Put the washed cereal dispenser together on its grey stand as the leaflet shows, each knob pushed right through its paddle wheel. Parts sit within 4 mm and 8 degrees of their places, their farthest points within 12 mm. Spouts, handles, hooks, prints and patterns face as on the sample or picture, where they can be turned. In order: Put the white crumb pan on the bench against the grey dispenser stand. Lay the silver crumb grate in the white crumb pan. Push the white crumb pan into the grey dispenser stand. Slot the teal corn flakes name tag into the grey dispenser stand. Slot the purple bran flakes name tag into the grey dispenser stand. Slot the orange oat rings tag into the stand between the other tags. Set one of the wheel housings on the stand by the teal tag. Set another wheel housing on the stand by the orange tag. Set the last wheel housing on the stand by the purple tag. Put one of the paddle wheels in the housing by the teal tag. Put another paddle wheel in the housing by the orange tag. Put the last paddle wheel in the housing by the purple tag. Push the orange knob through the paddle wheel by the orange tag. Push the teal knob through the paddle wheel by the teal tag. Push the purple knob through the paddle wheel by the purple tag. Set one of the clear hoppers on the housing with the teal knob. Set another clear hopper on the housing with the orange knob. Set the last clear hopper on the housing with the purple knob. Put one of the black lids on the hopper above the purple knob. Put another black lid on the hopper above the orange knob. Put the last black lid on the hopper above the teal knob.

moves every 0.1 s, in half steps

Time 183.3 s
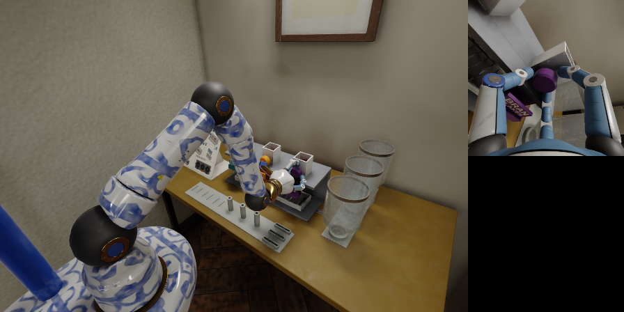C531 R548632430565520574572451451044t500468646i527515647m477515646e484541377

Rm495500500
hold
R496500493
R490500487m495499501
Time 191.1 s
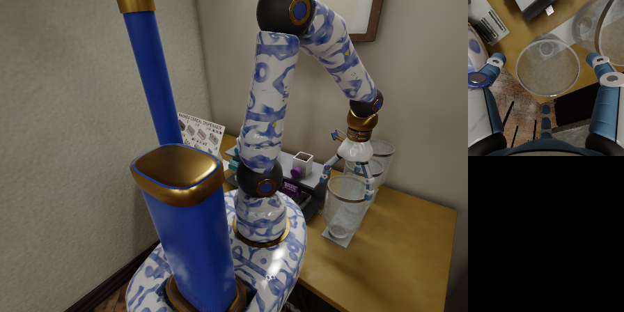C531 R579616394500600500598500478137t500423647i566538647m435538647e521501371

Rt500499500
Rt500501500
hold
hold
R503516503t500503500i498499500m503498500
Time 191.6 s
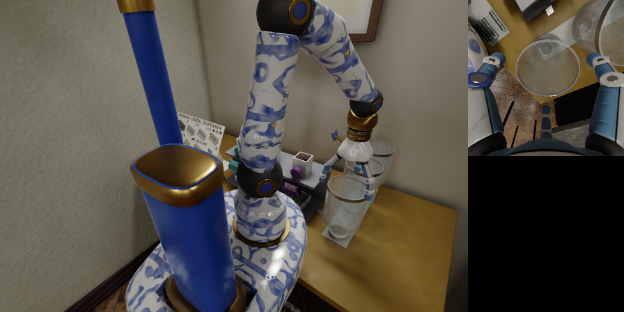C531 R579616394500600500598500478136t500424647i566538647m434538647e521501371

R506532503t500505500i496497500m504497500
R506536503m504497500
R501530501t500503500i496498500m504497500
R500516500t500502500i496498500m504498500
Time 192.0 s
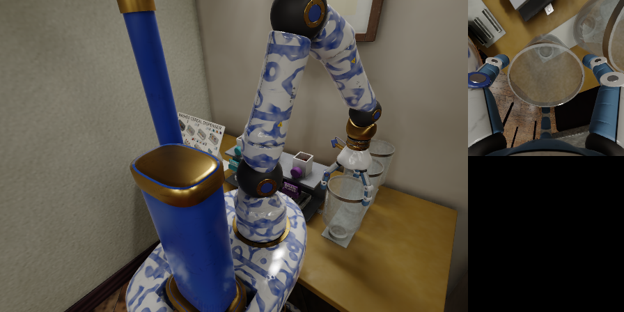C531 R580623395500600500598500478125t500429647i561535647m440534647e528502372

Rt500502500i496498500m504498500
R500500500t500503500i496498500m505498500
Rt500503500i496498500m505498500
Rt500503500i501500500m501500500
Rt500501500i499500500m501499500
Rt500504501i492495501m508495501
Rt500509501i483491501m516490501
